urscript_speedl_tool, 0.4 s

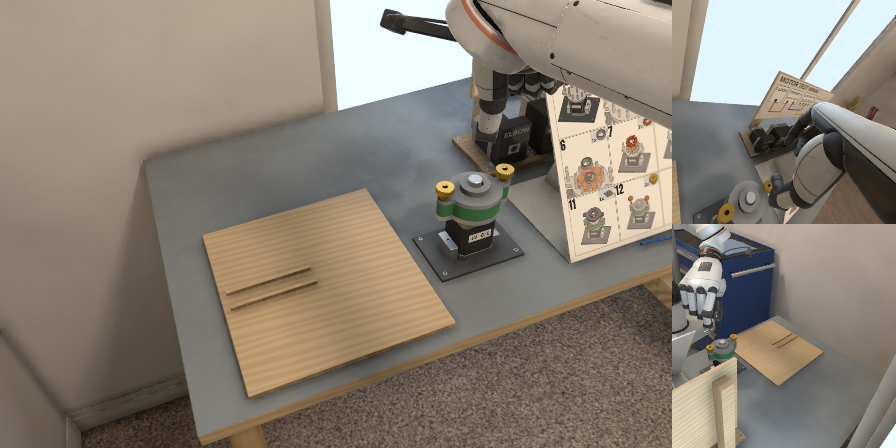R 188 406 657, 5 96 27, 48 -26 84, 37, tips 20 26 165, 21 107 166, 9 62 105, -14 57 94, -30 56 84. Camera 635, -5 67 74, 100 7 0

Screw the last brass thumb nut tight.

speedl(in_tool([0.071, 0.015, -0.049, -0.62, 0.76, -0.02]), a=5)
rq_move(184)
set_thumb([0.002, -0.002, 0.000])
set_index([0.000, 0.000, 0.000])
set_middle([0.000, 0.000, 0.000])
set_ring([0.000, 0.000, 0.000])
set_little([0.000, 0.000, 0.000])
